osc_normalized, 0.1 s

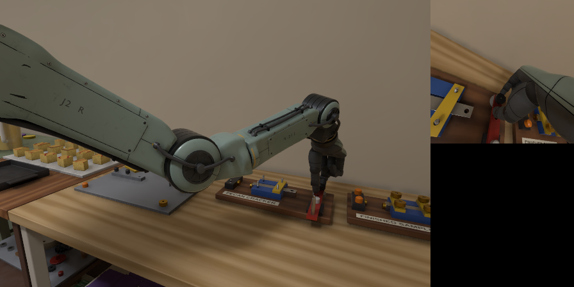R 757 -397 61, 1 0 -100, 96 -26 1, 20, tips 21 30 149, 21 87 151, 8 52 89, -13 49 80. Base. Camera -18 -432 362, 87 43 -24, 44 -90 0

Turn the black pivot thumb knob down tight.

[0.056, -0.008, 0.002, 0.000, 0.000, 0.000, 0.69, 0.000, 0.000, 0.000, 0.000, 0.000, 0.000, 0.000, 0.000, 0.000, 0.000, 0.000, 0.000, 0.000, 0.000, -0.002]
